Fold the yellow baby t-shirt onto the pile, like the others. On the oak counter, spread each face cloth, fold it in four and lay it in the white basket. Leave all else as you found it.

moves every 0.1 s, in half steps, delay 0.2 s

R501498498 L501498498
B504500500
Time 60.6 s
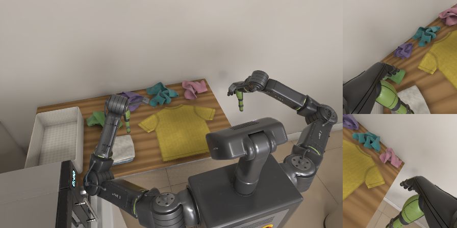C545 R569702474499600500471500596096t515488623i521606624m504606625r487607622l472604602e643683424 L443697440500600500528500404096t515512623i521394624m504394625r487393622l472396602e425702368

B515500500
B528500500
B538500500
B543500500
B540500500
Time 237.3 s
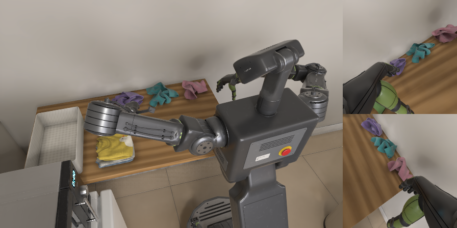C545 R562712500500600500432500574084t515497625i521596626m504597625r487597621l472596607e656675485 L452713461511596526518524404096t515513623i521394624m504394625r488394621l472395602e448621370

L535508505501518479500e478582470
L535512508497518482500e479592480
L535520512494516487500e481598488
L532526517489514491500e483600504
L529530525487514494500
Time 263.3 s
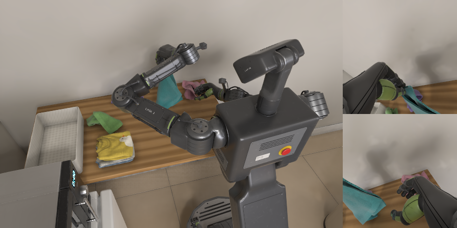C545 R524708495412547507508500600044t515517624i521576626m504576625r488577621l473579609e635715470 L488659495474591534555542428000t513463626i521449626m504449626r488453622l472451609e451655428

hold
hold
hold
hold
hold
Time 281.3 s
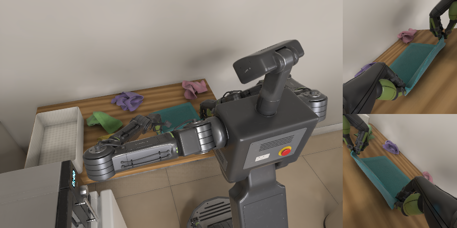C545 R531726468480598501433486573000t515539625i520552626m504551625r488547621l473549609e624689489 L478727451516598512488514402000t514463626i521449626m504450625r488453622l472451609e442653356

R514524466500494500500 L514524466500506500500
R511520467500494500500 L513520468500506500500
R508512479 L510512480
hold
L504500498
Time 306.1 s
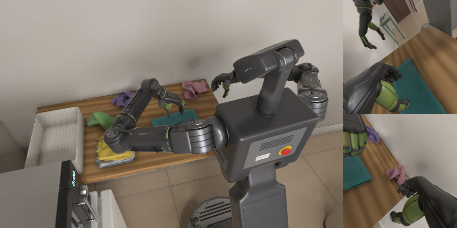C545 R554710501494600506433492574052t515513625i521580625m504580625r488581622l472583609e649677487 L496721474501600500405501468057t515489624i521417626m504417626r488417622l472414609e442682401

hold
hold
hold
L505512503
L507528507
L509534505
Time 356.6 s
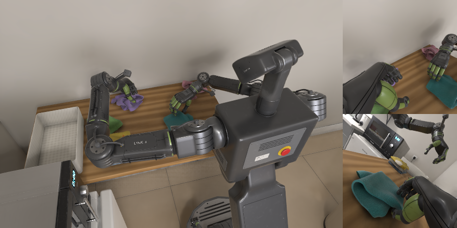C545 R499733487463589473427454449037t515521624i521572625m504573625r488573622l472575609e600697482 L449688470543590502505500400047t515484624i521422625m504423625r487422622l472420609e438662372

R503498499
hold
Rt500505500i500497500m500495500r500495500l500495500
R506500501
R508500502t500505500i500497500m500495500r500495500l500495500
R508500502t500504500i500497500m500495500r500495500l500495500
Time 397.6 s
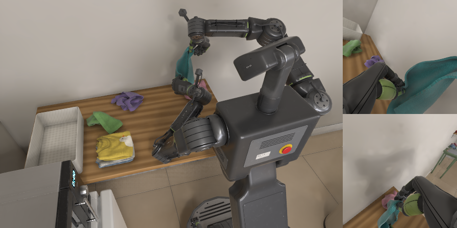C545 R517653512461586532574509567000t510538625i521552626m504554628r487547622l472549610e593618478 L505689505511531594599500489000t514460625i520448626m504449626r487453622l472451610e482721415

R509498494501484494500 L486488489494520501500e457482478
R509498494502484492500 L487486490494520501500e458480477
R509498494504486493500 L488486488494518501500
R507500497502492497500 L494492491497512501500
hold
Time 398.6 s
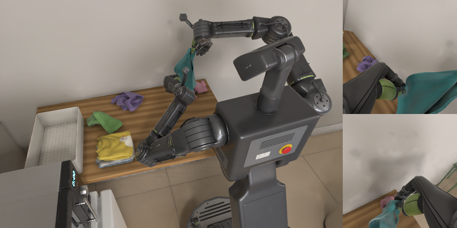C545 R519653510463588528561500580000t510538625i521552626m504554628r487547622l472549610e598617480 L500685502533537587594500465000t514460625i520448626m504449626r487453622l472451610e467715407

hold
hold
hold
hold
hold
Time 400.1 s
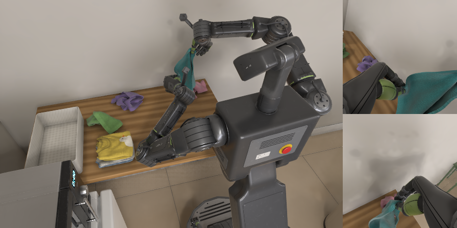C545 R519653510463588528561500580000t510538625i521552626m504554628r487547622l472549610e598617480 L500685502533537587594500465000t514460625i520448626m504449626r487453622l472451610e467715407

hold
hold
hold
hold
hold
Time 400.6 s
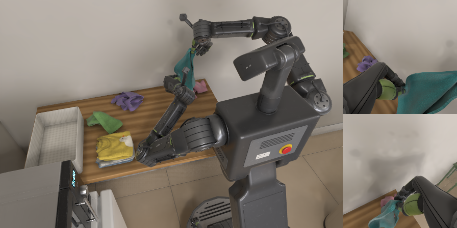C545 R519653510463588528561500580000t510538625i521552626m504554628r487547622l472549610e598617480 L500685502533537587594500465000t514460625i520448626m504449626r487453622l472451610e467715407

hold
hold
hold
hold
hold
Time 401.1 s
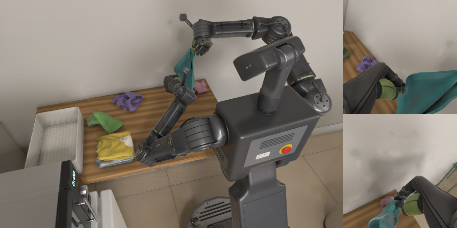C545 R519653510463588528561500580000t510538625i521552626m504554628r487547622l472549610e598617480 L500685502533537587594500465000t514460625i520448626m504449626r487453622l472451610e467715407

hold
hold
hold
hold
R505498496501492498500 L492488490495508504500
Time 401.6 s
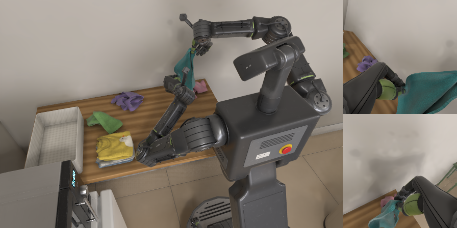C545 R519653510463588528561500580000t510538625i521552626m504554628r487547622l472549610e598617480 L500685502533537587594500465000t514460625i520448626m504449626r487453622l472451610e467715407

R506498494502484497500 L482480484491516506500
R507500493502482497500 L481476481490520508500
R507500493500482496500 L481476481490520508500
R507500493500482496500 L481476481490518508500
R506502490499482497500e518498504 L484478481489518507500
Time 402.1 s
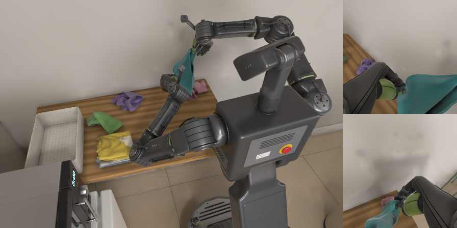C545 R519653510462589526554499584000t511538625i521552626m504554628r487547622l472549610e600617481 L497683500538542583591501458000t514460625i520448626m504449626r487453622l472451610e460710403

R508502491501482498500e520496503 L484478481490520505500
R508502491502482497500 L484480481491520506500
R507502488500482496500 L485480482490520508500e465456469
R506502487500482496500 L485480482490518508500
R507504488500484496500 L485482482490518508500
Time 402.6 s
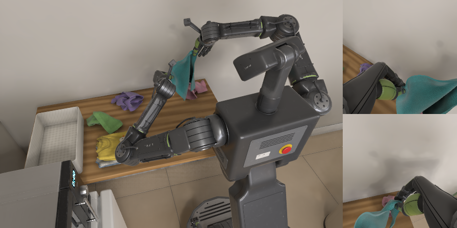C545 R520654507461590520539496592000t511538625i521552626m504554628r487547622l472549610e606617482 L492678494549552570581502442000t514460625i520448626m504449626r487453622l472451610e450698396

R507504488500484496500 L487486483490520508500
R507504488502482497500 L488486481491520506500
R508504486502482497500 L488486481491518506500
R508502484500482496500 L491486480490518508500
R507502485499482497500 L491488480491518511500
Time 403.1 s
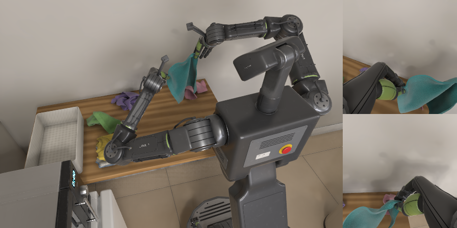C545 R521656504462592514521494597000t511538625i521552626m504554628r487547622l472549610e611618483 L487674488557562554568501427000t514460625i520448626m504449626r487453622l472451610e443688389

R507504485499482497500 L491490480493516515500
R508506486502482497500 L491490480497514517500
R509506485502482497500 L494492480498512518500
R508504484500484496500 L494492480498512518500
R508504484501484494500 L495490478496514518500
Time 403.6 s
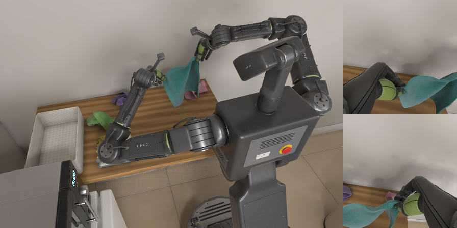C545 R523658500464593509504492600000t511538625i521553626m504554628r487547622l472549610e615619485 L484672483556572540555503417000t514460625i520448626m504449626r487453622l472451610e441680385

R506504483503482495500 L495492478496514518500
R507506481503482495500 L496492479498514518500
R508506479503484495500 L496492479498514518500
R508506479503484495500 L496492479496514518500
R508506479503484495500e508496498 L496492479497514517500
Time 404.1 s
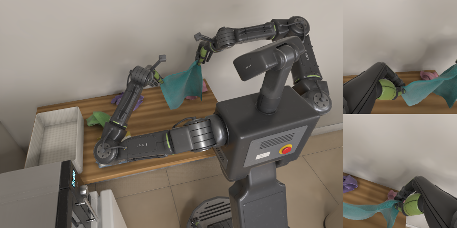C545 R524659496467594506489490599000t512538625i521553626m504554628r487547622l472549610e619621486 L481671478548581533545509411000t514460625i520448626m504449626r487453622l472451610e439675382

R509508477504484493500 L496494479497514517500
R508508475504484493500 L497494477496512518500
R508508475503484495500 L499492476498512518500
R508510475503482495500 L499494476498514518500
R510510473504482493500 L500494477496514518500
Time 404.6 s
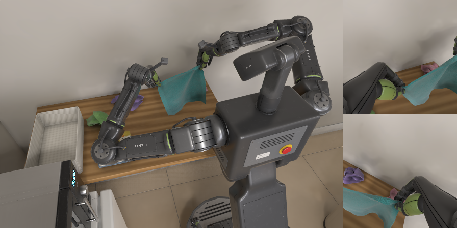C545 R526662490472596504473488596000t512538625i521553626m504553628r487547622l472549610e621620486 L479670472538589525531513406000t514460625i520448626m504449626r487453622l472451610e438671379

R511510471504484493500 L499494478496514518500
R509510470503484495500 L500496477497514517500
R508510472503484495500 L500496477497514517500
R511510471504484493500 L502496478497514517500
R511510471503484495500 L502496478497512517500
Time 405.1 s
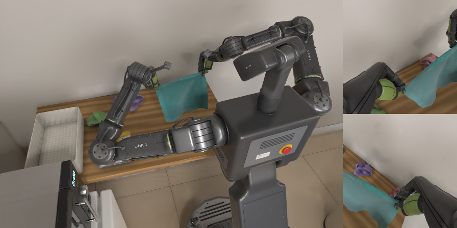C545 R527666482477597504456486589000t512538625i521553626m504553627r487547622l472549610e622621486 L477669465523596518514515402000t514460625i520448626m504449626r487453622l472451610e438667376

R509506482500490496500 L502498485498508511500
L501496494500502504500
R504498500500500500500
L500498500
hold
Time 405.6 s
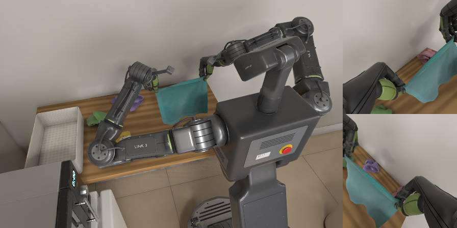C545 R529668477481598504446486583001t513538625i521554626m504553627r487547622l472549610e623622486 L477669460514598514504514401000t514460625i520448626m504449626r487453622l472451610e438665374

hold
hold
hold
hold
hold
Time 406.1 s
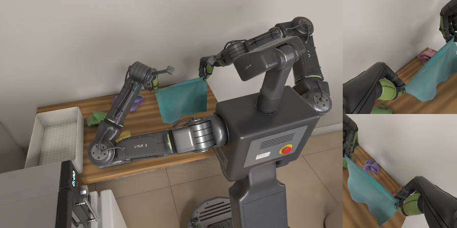C545 R529668477480598504446486583001t513538625i521554626m504553627r487547622l472549610e623622486 L477669461514598514504514401000t514460625i520448626m504449626r487453622l472451610e438665374

hold
hold
hold
hold
hold
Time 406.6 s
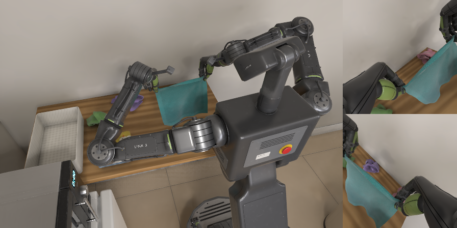C545 R529668477480598504446486583001t513538625i521554626m504553627r487547622l472549610e623622486 L477669461514598514504514401000t514460625i520448626m504449626r487453622l472451610e438665374

hold
hold
hold
hold
hold
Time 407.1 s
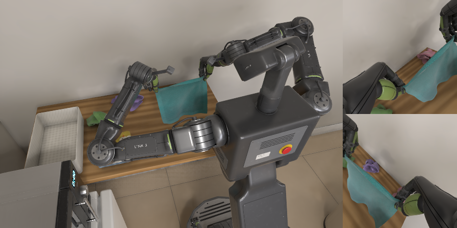C545 R529668477480598504446486583001t513538625i521554626m504553627r487547622l472549610e623622486 L477669461514598514504514401000t514460625i520448626m504449626r487453622l472451610e438665374

hold
hold
hold
hold
hold
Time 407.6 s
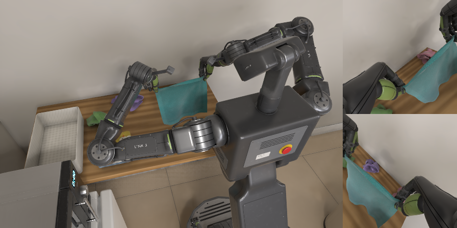C545 R529668477480598504446486583001t513538625i521554626m504553627r487547622l472549610e623622486 L477669461514598514504514401000t514460625i520448626m504449626r487453622l472451610e438665374

hold
hold
hold
hold
hold
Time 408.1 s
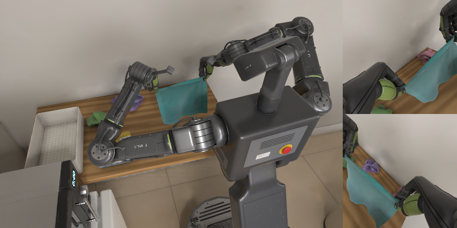C545 R529668477480598504446486583001t513538625i521554626m504553627r487547622l472549610e623622486 L477669461514598514504514401000t514460625i520448626m504449626r487453622l472451610e438665374

R500498519 L494496517
R493500538 L486496534
R491502546e500510504 L484498544
R491500546e499506502 L484500544
R490498543 L485498540t503475490
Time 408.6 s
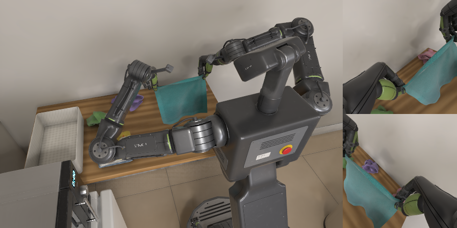C545 R527668480480598504446486583001t513538625i521554626m504553627r487547622l472549610e623623487 L476669464514598514504514401000t514460625i520448626m504449626r487453622l472451610e438668380

R491498541 L484498537
R491500541 L484498537
R491502541 L483500539
R490500543 L482500541
R489502545 L484500542
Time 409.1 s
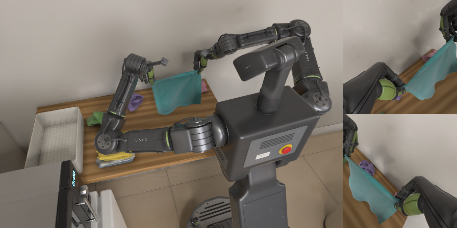C545 R523668492481598503446486583001t513538625i521554626m504553627r487547622l472549610e622626488 L472669476514598514504513401000t514460625i520448626m504449626r487453622l472451610e439673392

R487504548 L482502545
R486504553e486508503 L480504549
R486506553 L480506549
R489508549 L479508546
R491512541 L484510537
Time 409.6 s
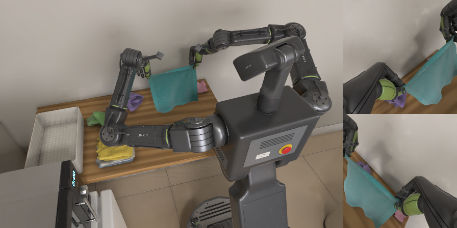C545 R518669503480598503446486583001t513538625i521554626m504553627r487547622l472549610e619629489 L467670487514598514504513401000t514460625i520448626m504449626r487453622l472451610e441675402

R496514530 L488512528
R501520514 L493518512
R506528501 L499526497
R511536490 L503534488
R512542484 L506540483
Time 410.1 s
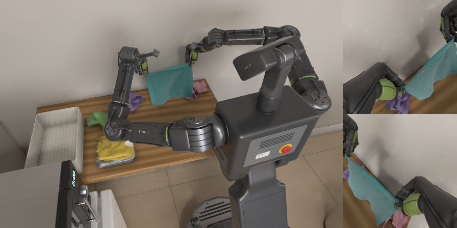C545 R514674513480598503446486583001t513538625i521554626m504553627r487547622l472549610e615633490 L463675497514598514504513401000t514460625i520448626m504449626r487453622l472451610e443676407

R512540481500500500500 L506540478500502500500
R513536480500498500500e505510503 L506534475
R515532476500498500500 L508530472500502500500
R517528473500498500500 L509530470500502500500
R518530471500498500500 L510530469500502500500
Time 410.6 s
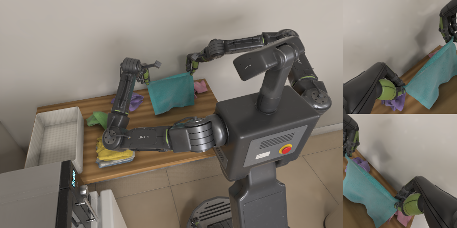C545 R515684509480598503445486582001t513538625i521554626m504553627r487547622l472549610e617637492 L464685493514598514503514401000t514460625i520448626m504449626r487453622l472451610e442680399

R516530470500498500500 L511528467500502500500
R517530468498498499500 L510528464500504500500
R517530468498498499500 L509528466
R516530470500498500500 L510528469500502500500
R515530472500498500500 L510530469500502500500
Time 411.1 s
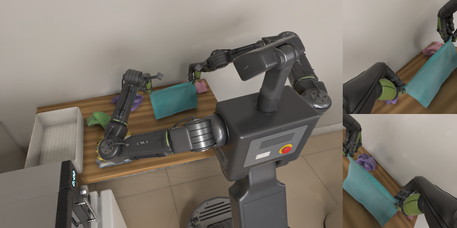C545 R518693500480598503443486581001t513538625i521554626m504553627r487547622l472549610e619640493 L467694484514598514500514401000t514460625i520448626m504449626r487453622l472451610e441681386

R517530473500498500500e503512502 L510530469500504500500
R517532473501498498500e499512502 L510530469
R515532472501498498500e496516502 L510528469500502500500
R515532472500498500500e496520502 L509530470500502500500
R515530472e501518503 L509530470500502500500
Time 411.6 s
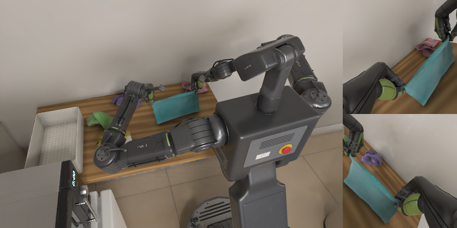C545 R521701492480598502440486579001t513538625i521554626m504553627r487547622l472549610e619644493 L470702476515598513497514401000t514460625i520448626m504449626r487453622l472451610e440677375

R515532472500498500500 L510530469500502500500
R516532470 L510530469500504500500
R516530470500498500500 L510528469
R515530472 L510528469500502500500
R515530472498498499500 L510528469500502500500
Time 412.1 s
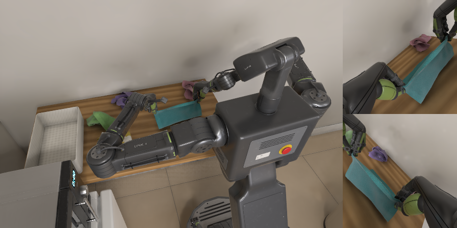C545 R524710484480598502438486577001t513538625i521554626m504553627r487547622l472549610e618650494 L472711468515598513494514401000t514460625i520448626m504449626r487453622l472451610e439664365

R514530469498496499500 L510530469500504500500
R514530469500496500500 L509530466
R514530469e493518500 L510528464500504500500e504476498
R515530467500496500500 L509528466500504500500e504476498
R514528469500494500500 L511528467500504500500e504482498
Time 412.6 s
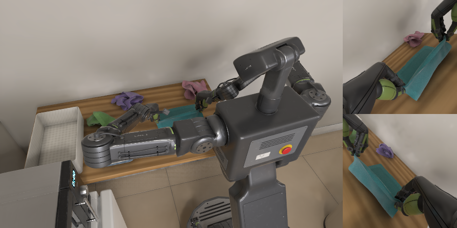C545 R526718476480598501436486575001t513538625i521554626m504553627r487547622l472549610e617656494 L475719460515598513492514401000t514460625i520448626m504449626r487453622l472451610e440647363

R517530468 L512530465498504499500
R516526470500496500500 L510526464500504500500
R515528467500494500500 L510526464499506502500
R515528467500496500500 L510526464499506502500
R515528467501496498500e486520496 L510526464500504500500
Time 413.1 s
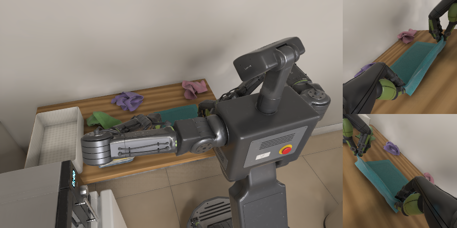C545 R529726467480598500433486573001t514538625i521555627m504553627r487547622l472549610e616663494 L478727451516598512488514402000t514460625i520448626m504449626r487453622l472451610e441644361

R516526466501494498500e488516497 L509526463500504500500
R517522468500496500500 L510524464500506500500
R513514480500498500500 L507514476
R509506494i499486494
hold
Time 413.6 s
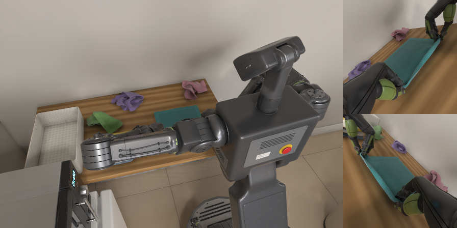C545 R532733459480598500429486569001t514538625i521555627m504553627r487547622l472549610e613669493 L480734443516598512483514403000t514460625i520448626m504449626r487453622l472451610e442645358

L499500497
R504500500
hold
R506500499504502505500 L498500496504498500500
R507502497507502507500 L497500493510498499500
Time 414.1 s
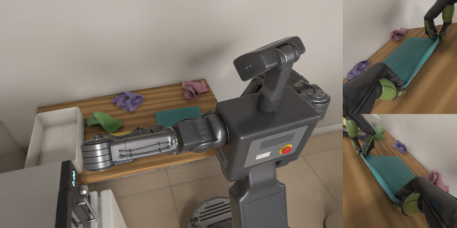C545 R532734457480598499429486569001t514538625i522555626m504553627r487547622l472549610e613670493 L481735441517598511482514403000t514460625i520448626m504449626r487453622l472451610e442645358

R508502495509502508500 L500498493514498497500
R506500494511502509500 L500500493515498498500
R505502496510502511500 L501500494514498499500
R507502497508502510500 L500500493513498498500
R508500498511502509500 L501500494512498496500
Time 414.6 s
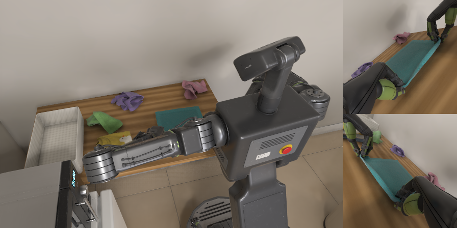C545 R532734456473596507431475568001t514539625i522556627m504553627r487547622l472549610e612674492 L481735440518596522483525405000t514460625i520448626m504449626r487453622l472451610e444650351

R508502495512502512500 L501500494514496497500
R506502494512504512500e502538489 L502502492517496499500
R506502494512504512500e507542488 L504502493517498496500
Re505526491 L505500496509500496500
R504500500
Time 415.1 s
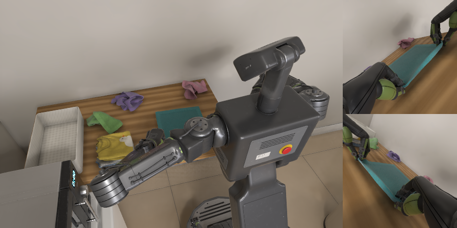C545 R533734456463592517436462567000t514539625i522556627m504553627r487547622l472549610e612681490 L481735439519592535486538409000t514460625i520448626m504449626r487453622l472451610e450660339

hold
L500498500500500500500
R504500500t503522492i498487495m500491495r500501500l500501500 Lt503477491i500513495m500506497r500499500l500499500
R507498497t502509496i499497498m499501498r499509501l499507501 L503498495t502491496i501498500m500496499r500492501l497491501
R509496494t501489499i499513499m500514499r499519501l498522501 L504496490t501512499i501486501m500482500r498473503l498478501
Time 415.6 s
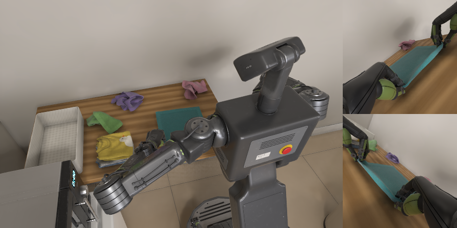C545 R533734455462590519437460566000t514539625i522556627m504553627r487547622l472549610e613684489 L481735439520590538487541410000t514460625i520448626m504449626r487453622l472451610e453664336

R507496493t501477500i499520499m500522499r500527500l499527500 L502494489t500524499i500477500m500478500r499474500l500476500
R507496493t500474500i499519499m501521499l501521499 L504494490t500526499i500478498m500484499r501483499l502481499
R507496493t500485500 L504496490t500515500m500488499r502492498l502490499
R507498493i500504500m500504499r501505499l501505499 L504498490t500507500i500494499r501495499l502494499
R505498491498500499500 L504498490497500501500t500505501i500499500
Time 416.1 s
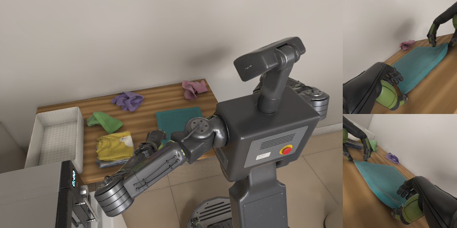C545 R534734454462590519437460566038t515521624i521574626m504574626r487573622l471576610e613685489 L482734437520590538487541410035t515478624i521428626m504429626r486427623l471426610e454663334

R506498490t500498500 L504498490t500505500
R505496491498500499500i500499500 L504498490497500501500t500505500
R507496493498500496500 L504496490497500501500
R507496493t500500501 L502496492497500501500t500504500
R507496493498500499500 L502494492497500501500
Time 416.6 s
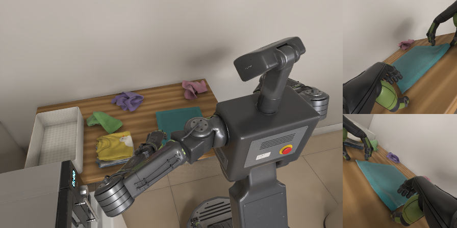C545 R535733452463591518436461567048t515515624i521578626m504578625r488578621l472581609e613686489 L482734435520591536486539409047t515484624i521422626m504422625r488422622l473420609e455661333

R506494494497500498500t500501500 L502494492497500501500t500501501
R506492494 L502494492496500500500t500498501
R508492495497500498500 L500492493494500501500t500497500
R508494495 L500492496
hold
